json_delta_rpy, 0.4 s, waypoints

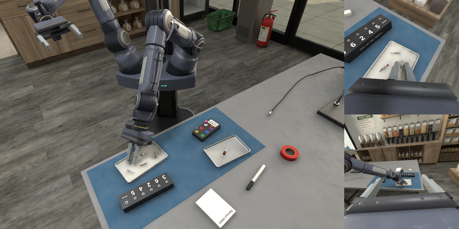R 443 -246 378, 64 74 -22, 75 -66 -3, 110. L 691 15 20, 62 -20 -76, -32 -95 0, 16. Camera 1159 259 701, -73 -12 -68, -12 99 -4

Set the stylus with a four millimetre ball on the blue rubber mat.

{"right": {"position": {"x": 0.0, "y": 0.6, "z": 0.5}, "rotation": {"roll": -0.1, "pitch": 0.0, "yaw": 0.0}}, "left": {"position": {"x": -0.1, "y": 0.3, "z": -1.8}, "rotation": {"roll": 0.0, "pitch": 0.3, "yaw": -0.8}, "grip": 0.06}}
